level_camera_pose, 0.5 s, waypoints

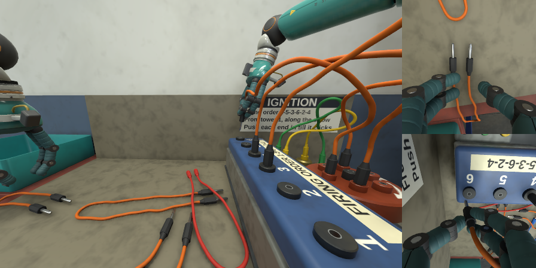R 133 30 426, -32 95 -2, 6 0 -100, 2, tips 0 -12 144, 12 10 146, -12 4 145. L -372 144 255, 0 100 0, -29 0 -96, 24, tips 0 21 146, 12 -20 147, -12 -20 147. Base. Head -4 13. Camera 1070, 0 23 97, 100 0 0
R533508356468595498506500400002t500500500i500500500m500500500 L407536314500600500471500404024t500500500i500500500m500500500 B500500500 E500500

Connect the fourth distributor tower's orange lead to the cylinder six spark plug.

R533510357475596488509490401000t500516492i500485493m500488494 L409543313500600500470500405024
